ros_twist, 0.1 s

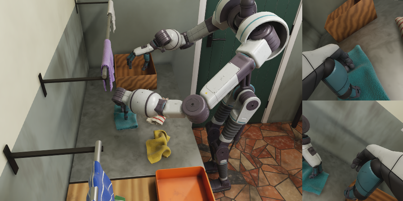R 620 -138 1064, 26 0 -97, 97 0 26, 64, tips 22 16 153, 30 100 155, 6 100 155. L 714 40 827, -1 0 -100, -7 100 0, 58, tips 21 -18 153, 30 -97 155, 6 -96 155. Base. Camera 666 1351 1913, -7 -79 -60, -100 10 -1

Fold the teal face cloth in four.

right_twist: {linear: {x: 0.000, y: 0.000, z: 0.000}, angular: {x: 0.00, y: 0.00, z: 0.00}}
right_gripper: {position: 0.064}
right_thumb: {thumb_x: 0.000, thumb_y: 0.000, thumb_z: 0.000}
right_index: {index_x: 0.000, index_y: 0.000, index_z: 0.000}
right_middle: {middle_x: 0.000, middle_y: 0.000, middle_z: 0.000}
left_twist: {linear: {x: 0.000, y: 0.000, z: 0.000}, angular: {x: 0.00, y: 0.00, z: 0.00}}
left_gripper: {position: 0.050}
left_thumb: {thumb_x: 0.003, thumb_y: -0.019, thumb_z: 0.000}
left_index: {index_x: 0.000, index_y: 0.024, index_z: 0.000}
left_middle: {middle_x: 0.000, middle_y: 0.015, middle_z: 0.000}
cmd_vel: {linear: {x: 0.000, y: 0.000}, angular: {z: 0.00}}
